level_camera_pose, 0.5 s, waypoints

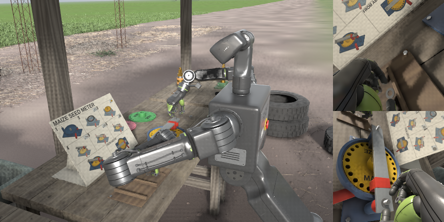R 42 597 1525, 4 100 2, -82 4 -57, 16, tips 17 26 107, 17 69 109, 7 44 74, -10 40 66, -21 39 59. L -98 710 1126, 1 100 1, 91 0 -42, 18, tips 16 -24 106, 17 -70 107, 6 -43 74, -10 -40 66, -22 -39 60. Base. Camera 714, -1 35 94, 100 2 0
R511649631504600502418504443016t500500500i500500500m500500500r500500500l500500500 L476677531501600501591500458018t500500500i500500500m500500500r500500500l500500500 B500500500

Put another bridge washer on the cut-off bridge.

R524650643487597519411497454016 L476678531500600501591500458018i499500500
